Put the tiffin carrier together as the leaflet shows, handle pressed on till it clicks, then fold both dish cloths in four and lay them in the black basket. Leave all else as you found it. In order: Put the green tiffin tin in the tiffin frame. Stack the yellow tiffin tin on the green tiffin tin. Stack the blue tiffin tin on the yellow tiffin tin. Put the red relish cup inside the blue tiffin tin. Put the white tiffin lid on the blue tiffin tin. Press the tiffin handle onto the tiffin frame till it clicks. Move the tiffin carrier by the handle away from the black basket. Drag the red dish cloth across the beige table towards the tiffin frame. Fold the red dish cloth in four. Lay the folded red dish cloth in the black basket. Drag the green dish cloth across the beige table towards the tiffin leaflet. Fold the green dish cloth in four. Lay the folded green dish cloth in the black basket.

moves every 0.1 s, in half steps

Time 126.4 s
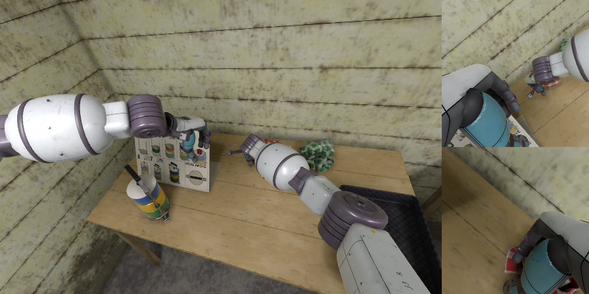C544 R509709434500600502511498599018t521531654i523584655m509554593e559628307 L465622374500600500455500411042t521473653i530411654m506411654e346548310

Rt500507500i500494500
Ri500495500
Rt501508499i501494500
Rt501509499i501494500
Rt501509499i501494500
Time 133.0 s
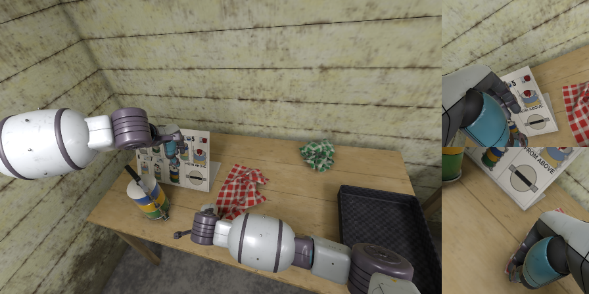C544 R460709345500600495498505600000t518552653i526563655m509556579e571652284 L445624372501600500498500400036t521470653i530414655m506414654e338552302

R461506470500496500500e472510501 L482504499500488502500
R477506483 L490502500
R490506491
L500500502500500500500
hold
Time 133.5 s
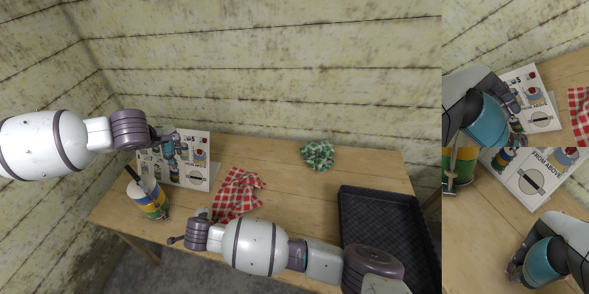C544 R456709343500600495497505600000t518552653i526563655m509556579e568653284 L443625372500600500501500400036t521470653i530414655m506414654e337552301

hold
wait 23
R500490498 L497506496500496500500
R500474498 L497510494500490500500
R503456504 L495514493500486500500e503496506
R508446509500496500500 L494516491500484500500e510492509
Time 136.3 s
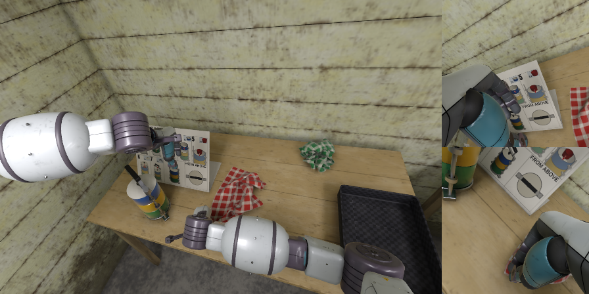C544 R456704343500600495497505600000t518552653i526563655m509556579e568652285 L442626371500600500507500400036t521470653i530414655m506414654e337552302

R523448529500484500500 L494520489500482500500e510500511
R539456550500472500500t503499500i500503501m500500502 L494520489500480500500
R551474565498466500500m500499507e566444520 L495534485498476500500
R556478572500462502500t502499499i500503501m500499509e568440517 L499542480498472500500
R557480574500462502500t501503498i500499499m500499509e565440514 L510562472498472500500
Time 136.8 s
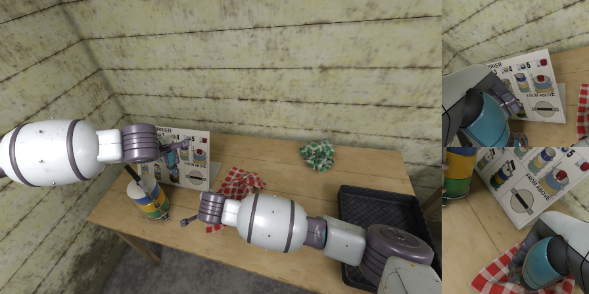C544 R465694355502600496473505596000t520549654i526566656m509555585e581640291 L441633368501600500527499404036t521470653i530414655m506414654e340553305

R556484572500462502500t502507497i501494498m500500502e557444511 L521580466500476500500
R555484574500462502500t502509497i501492497m500500496 L528588461500480502500
R555488576500462502500t501504499i500497499m500500496 L530588459500482502500e549530555
R552492581500462502500t501503499i500498499m500500496 L530590461498482500500e556534556
R548494585501462504500m500500499 L530590461498482500500e557540553
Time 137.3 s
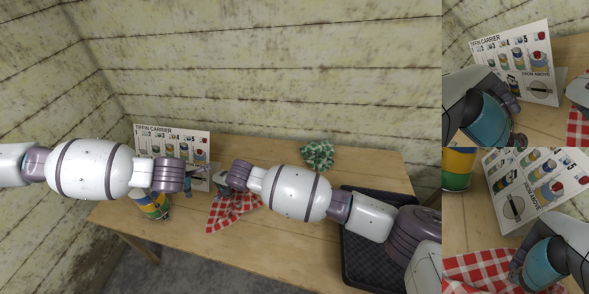C544 R479690374502600497443504582000t520550653i526566655m509554584e591626295 L447655358501600500545499411036t521470653i530414655m506414654e352561319

R545500590501462504500t501503499 L530590461500482500500e559548551
R542506596500462502500m500500501 L532588460500482500500e561554549
R535514602500462502500 L532590458500482500500e564560544
R529518605502462502500i501498500m500500501 L530590461500482500500e563564540
R526516607502464502500t501502499m500500501 L530586463500482500500e562564534
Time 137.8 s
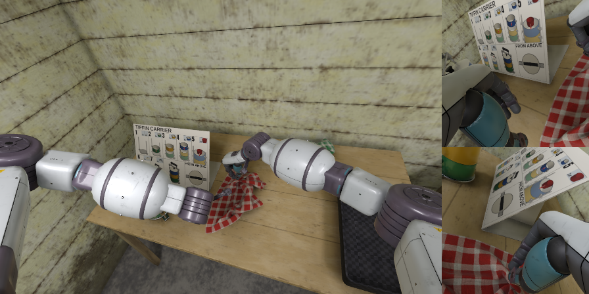C544 R490691400502600498418502558000t520550652i526566655m509554584e584617303 L455678348501600500560499420036t521470653i530414655m506414654e369575331

R522522600502466500500 L530586461498482500500e559568529
R518516588502472500500 L525572468500486500500e550560520
R516512570504476499500 L520558474500488498500e538548512
R510510539502486500500i500498499 L511536482
R505504515t501503499
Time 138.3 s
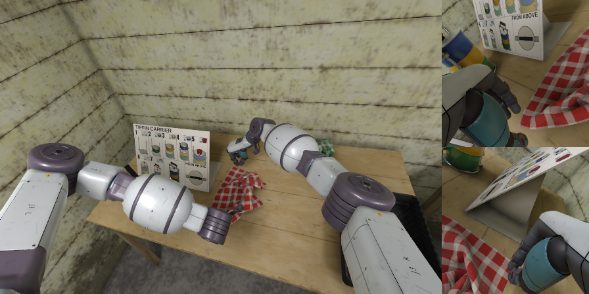C544 R494696419500600498407501537000t520550652i527566655m509554585e560617312 L461696340501600499569498427036t521470653i530414655m506414654e380589335

L500498500500500500500
L500500500
hold
hold
hold
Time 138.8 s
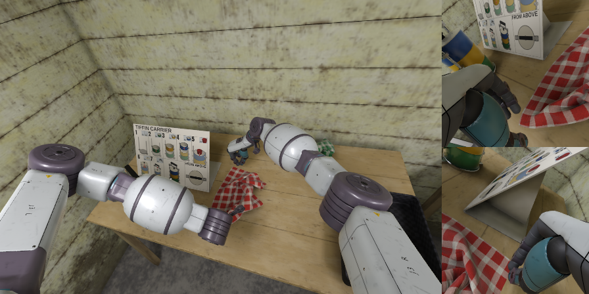C544 R495696420501600499407501537000t520550652i526566655m509554585e560617313 L461696340501600499569498427036t521470653i530414655m506414654e380589335

hold
R502500500
hold
hold
L500500500
Rt501501500i501499500m500500501
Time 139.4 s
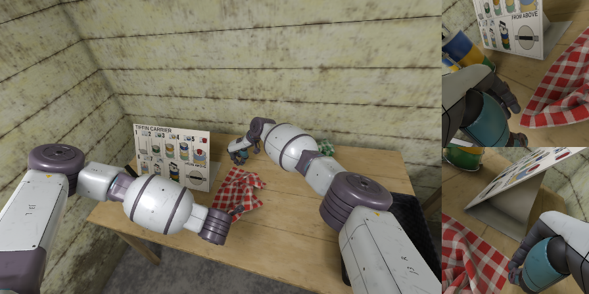C544 R495696420501600499407501537000t520550652i526566655m509554585e560617313 L461696340501600499569498427036t521470653i530414655m506414654e380589335

Rt500489503i499513503m500499512
Rt499470505i500535504m498507539
Rt500448502i502553500m497539562
Rt502448497i504550495m496567555
Rm497561530
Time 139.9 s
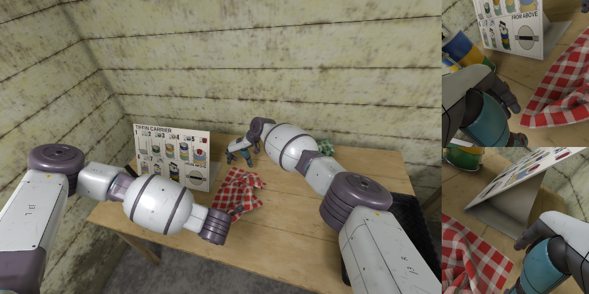C544 R495696420501600499407501537091t521498655i529619657m504601653e560617313 L461696340501600499569498427036t521470653i530414655m506414654e380589335

Rt501481495i502516496m502542507
Rt500492498i501509497m501519500
hold
Rm501504500
Rt501501500i500503499
Rt500503501i500500499m500497500
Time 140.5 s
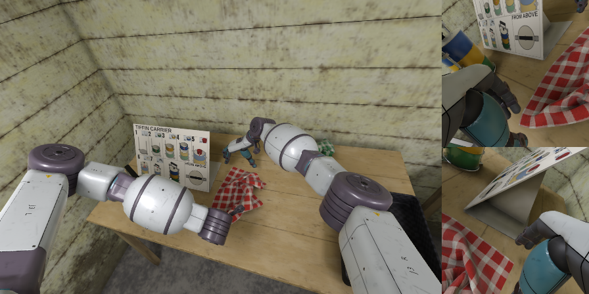C544 R495696420501600499407501537119t521486652i530626655m506630655e560617313 L461696340501600499569498427036t521470653i530414655m506414654e380589335

R498502500t500506502i500496500m500493500 L500500500500496500500
Rt500509502i500493500m500490500 L498502502500492500500
R496502501t500511501i500494499m500490500 L499504504500490500500
R496502501500502500500t500511500m500489500 L501504504500490500500
R496502501t500510500i500496499m500489500 L501502504500488500500
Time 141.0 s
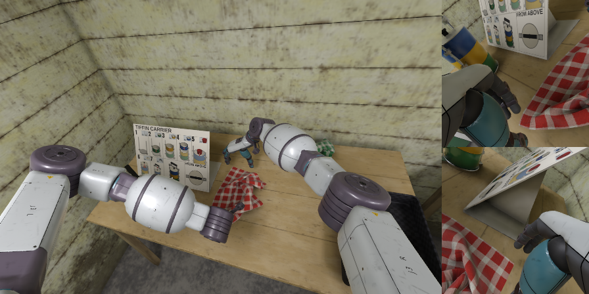C544 R494696420501600499407501538097t522499654i530616655m506617655e559617313 L461696340501600499573498432036t521470653i530414655m506414654e381590335

R496504501502502500500t500509500i500494500m500489500 L499502506500486502500
R492506501502504500500t500510500i500491500m500489500 L498504511500484502500
R484514501500504500500t500510500i500490500m500489500 L497510517500478500500
R468526503500506500500t500509500i500490500m500489500 L491522534500472500500e511514502
R458538505t500509500i500490500m500489500 L489536544500470500500e514518502
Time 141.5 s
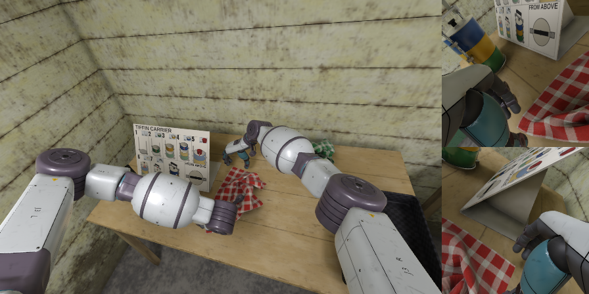C544 R491699420501600500409501541068t521513654i530604655m506600655e556618313 L460699344501600499584499446036t521470653i530414655m506414654e383594335

R468548503500504500500t500509500i500490500m500489500 L492546536500478500500e514524502
R484548503t500509500i500489500m500494500 L495548519500488500500e514528500
R496540499t500509500i500489500m500495500 L499538504e510522498
R500518500t500509500i500494500m500496500 L500520502
R502510500t500503500i500495500 L500508500
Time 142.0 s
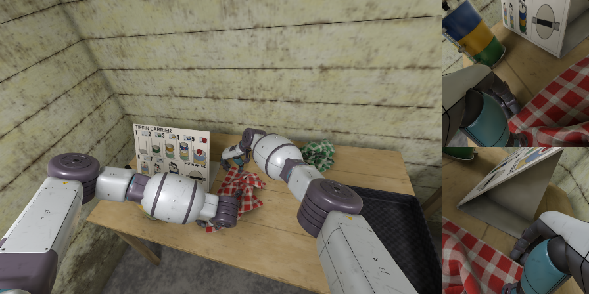C544 R486709421501600500409501542042t522526654i530589655m506588655e547621313 L459708350501600499590499456036t521470653i530414655m506414654e386599335

R500510498t500504500 L499508496500500500500
Rt501508498i500491498m500497499
Rt502519496i500485497m500493498
Rt502524493i500482495m500491497 Lt500499500i500501500
Rt504532489i500479493m500488496 Lt500496500i500505500m500504500
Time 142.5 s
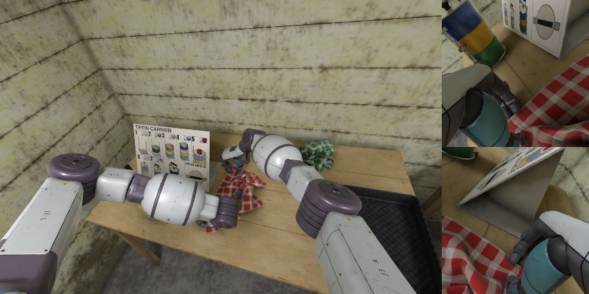C544 R486709420501600499409501542015t522541650i529574652m506581653e546622313 L459708350501600500590499456036t522470653i530413655m506414654e386599335

Rt503529489i500481493m500488497 Lt500495500
Lm500504500
Rt502521491i499484494m500493499 Lt500496500i500506500m500504501
Rt503523490i499481493m501494499 Lt500496500i500507499m500504500
Rt503523489i499479492m501493498 Lt500496500m500505500
